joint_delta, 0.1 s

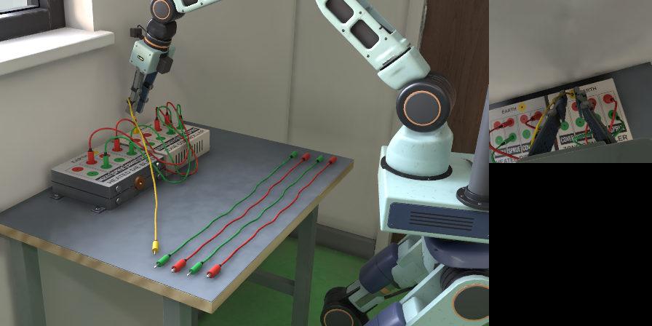R joints 14 44 1 70 -2 45 6, 721 -176 134, 36 -10 -93, -32 -95 -2, 19. Torso joints 288. Base. Camera 200 1249 640, 15 -90 -40, -98 -18 3

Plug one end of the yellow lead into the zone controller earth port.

R499471500524500504501500
